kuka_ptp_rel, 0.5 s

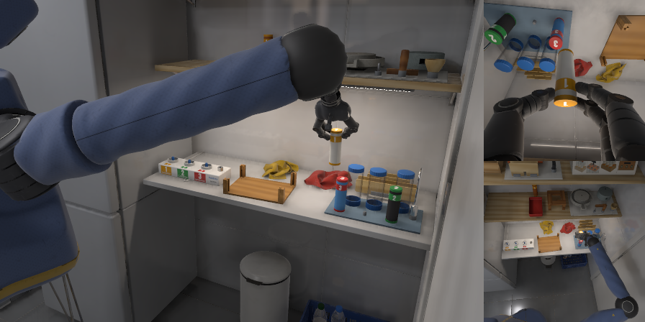R joints 119 46 -117 92 -45 2 26, 1011 -273 297, 61 27 -75, -41 91 -1, 30, tips 0 -26 175, 15 28 177, -15 26 177. Torso joints 622. Base. Camera -46 -1044 652, 60 72 -34, 77 -64 0

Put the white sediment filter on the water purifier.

PTP_REL {A1 0.69, A2 -4.32, A3 2.52, A4 6.17, A5 -1.08, A6 -1.40, A7 4.87}
GRIP(15.4)
